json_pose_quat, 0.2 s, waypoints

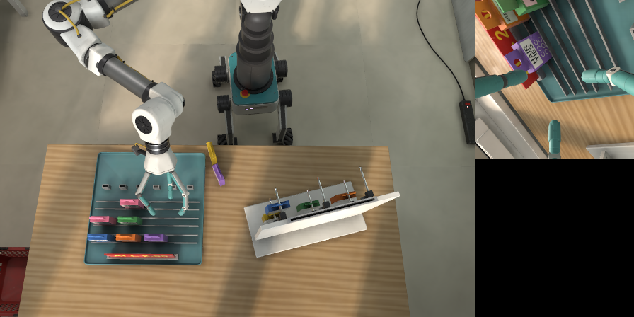R 700 -346 127, 58 -5 -81, -33 90 -29, 73, tips 0 -43 199, 37 21 199, -38 22 200. Base. Camera 890 -166 1139, -30 3 -95, 10 100 0
{"arm": {"position": [0.700, -0.346, 0.127], "rotation": [0.294, -0.206, 0.929, -0.092], "gripper": 0.073, "thumb": [0.000, -0.043, 0.199], "index": [0.037, 0.021, 0.199], "middle": [-0.038, 0.022, 0.200]}, "base": [0.000, 0.000, 0.000]}

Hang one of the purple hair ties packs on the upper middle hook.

{"arm": {"position": [0.730, -0.394, 0.097], "rotation": [0.321, -0.200, 0.920, -0.101]}}
